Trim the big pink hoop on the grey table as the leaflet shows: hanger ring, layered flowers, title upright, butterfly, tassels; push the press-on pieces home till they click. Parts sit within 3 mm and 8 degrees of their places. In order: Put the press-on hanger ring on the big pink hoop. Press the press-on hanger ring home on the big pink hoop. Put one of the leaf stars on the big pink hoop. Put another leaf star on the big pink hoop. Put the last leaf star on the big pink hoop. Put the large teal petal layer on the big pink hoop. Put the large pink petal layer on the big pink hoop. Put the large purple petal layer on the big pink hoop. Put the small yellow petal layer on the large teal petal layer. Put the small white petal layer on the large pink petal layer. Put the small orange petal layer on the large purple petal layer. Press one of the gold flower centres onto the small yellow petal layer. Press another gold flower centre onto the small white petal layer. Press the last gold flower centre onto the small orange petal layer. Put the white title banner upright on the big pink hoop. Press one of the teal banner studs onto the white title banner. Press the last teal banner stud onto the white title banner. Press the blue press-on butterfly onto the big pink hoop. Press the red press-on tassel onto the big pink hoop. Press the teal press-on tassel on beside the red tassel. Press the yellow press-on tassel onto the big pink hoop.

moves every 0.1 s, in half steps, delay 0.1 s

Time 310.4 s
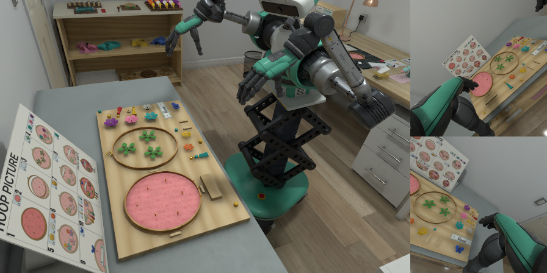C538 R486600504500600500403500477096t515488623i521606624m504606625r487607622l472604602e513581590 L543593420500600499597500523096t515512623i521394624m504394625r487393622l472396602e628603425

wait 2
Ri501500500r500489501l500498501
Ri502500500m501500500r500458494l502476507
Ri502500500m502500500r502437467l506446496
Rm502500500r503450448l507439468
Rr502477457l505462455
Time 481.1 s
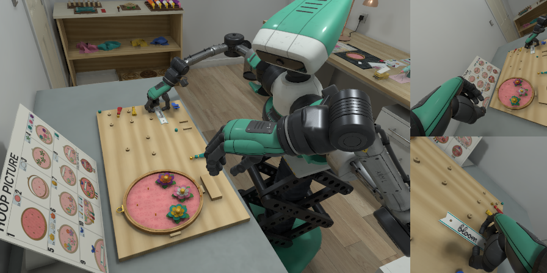C538 R458669505499600499409499458018t517523607i517568608m507545563r490541556l478542551e540615577 L517587342477597511588526461012t515467625i521440625m504440626r488439622l472437609e604608329

R509452480t499498500r500499506l500499504
R515458465500502498500t500500499m500500506r500499504l500499503
R515482467502502499500m500500506r500500503l500499505
R510504478r500500502l501499504
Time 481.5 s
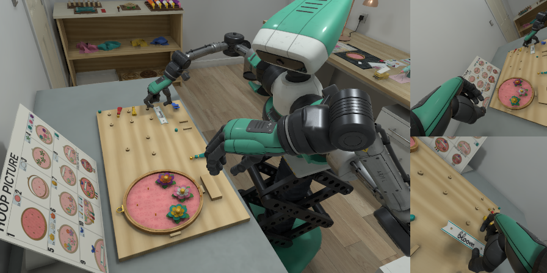C538 R460660502499600499409499459025t516519607i516575608m507544569r490540561l478540554e538614576 L517587342476597511588526461012t515467625i521440625m504440626r488439622l472437609e604608329

R504510491r500500502l501500504
Rr500500502
Rr500500502
Rr500500502
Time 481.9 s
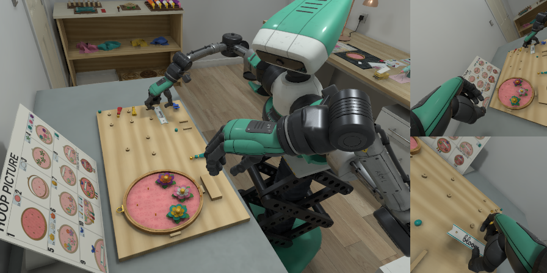C538 R461661499500600500409500459025t517519606i516575608m507544574r490540564l479539559e537614575 L517587342476597511588526461012t515467625i521440625m504440626r488439622l472437609e604608329

hold
hold
R498522500500502500500
R498540501
R498540500500502500500
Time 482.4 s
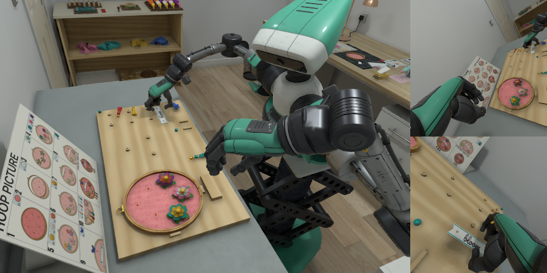C538 R461664499500600500408500460025t517519606i516575608m507544574r490540566l479539560e537615575 L517587342476597511588526461012t515467625i521440625m504440626r488439622l472437609e604608329

R500528500
R500518500
R500510502
R500506502
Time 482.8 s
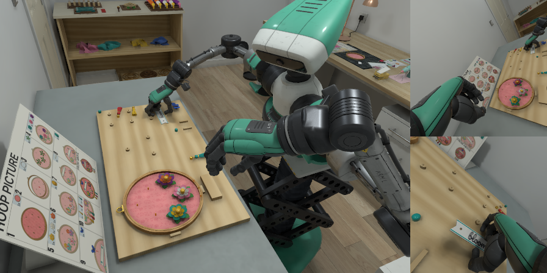C538 R460669499500600500408500461025t517519606i516575608m507544574r490540566l479539560e536616575 L517587342476597511588526461012t515467625i521440625m504440626r488439622l472437609e604608329

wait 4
Rt500505500i500495500
hold
Rt500504500
R502504500i500496500
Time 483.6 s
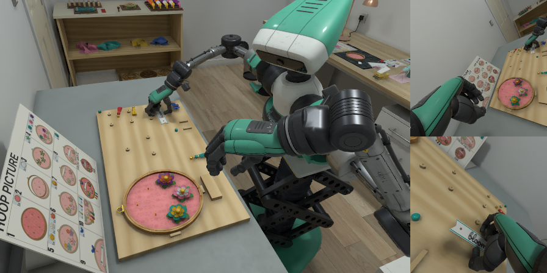C538 R460669499499600500408499461020t517522606i517571607m507544574r490540566l479539560e536616575 L517587341476597511588526461012t515467625i521440625m504440626r488439622l472437609e604608329

Ri500496501
Rt500503501i500496501
Rt501504501i501496501
Rt501504500i501495500
